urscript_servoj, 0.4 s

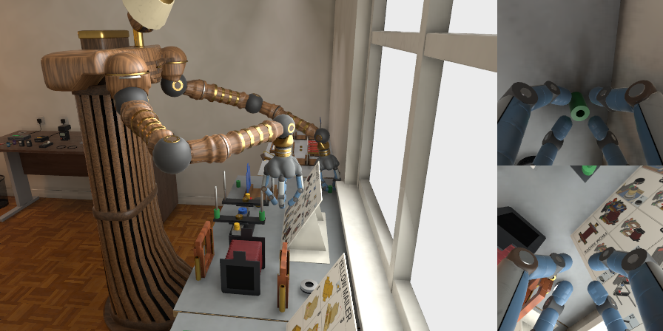R joints 57 79 -90 107 79 -93 50, 658 -298 239, 0 0 -100, 100 -1 0, 36, tips 0 -28 179, 28 0 179, 0 28 179, -28 0 179. L joints 37 74 -103 58 79 -59 -110, 877 337 36, 20 -3 -98, 70 70 12, 39, tips 0 30 179, 29 0 179, 0 -29 179, -29 0 179. Torso joints 396. Base. Camera 728 -1551 835, -14 93 -34, 99 14 -2
servoj([0.9960, 1.3792, -1.5676, 1.8736, 1.3802, -1.6274, 0.8776]) # right
rq_move(208) # right
set_thumb([0.000, -0.028, 0.179]) # right
set_index([0.028, 0.000, 0.179]) # right
set_middle([0.000, 0.028, 0.179]) # right
set_ring([-0.028, 0.000, 0.179]) # right
servoj([0.6487, 1.2870, -1.7987, 1.0134, 1.3762, -1.0312, -1.9151]) # left
rq_move(204) # left
set_thumb([0.000, 0.030, 0.179]) # left
set_index([0.029, 0.000, 0.179]) # left
set_middle([0.000, -0.029, 0.179]) # left
set_ring([-0.029, 0.000, 0.179]) # left
set_torso([0.396])
set_base([0.000, 0.000, 0.0000])

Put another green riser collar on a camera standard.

set_index([0.029, 0.000, 0.179]) # right
servoj([0.6504, 1.2872, -1.7999, 1.0156, 1.3736, -1.0295, -1.9131]) # left
rq_move(227) # left
set_thumb([0.000, 0.019, 0.179]) # left
set_index([0.019, 0.000, 0.179]) # left
set_middle([0.000, -0.019, 0.179]) # left
set_ring([-0.019, 0.000, 0.179]) # left
set_base([0.000, 0.000, -0.0003])
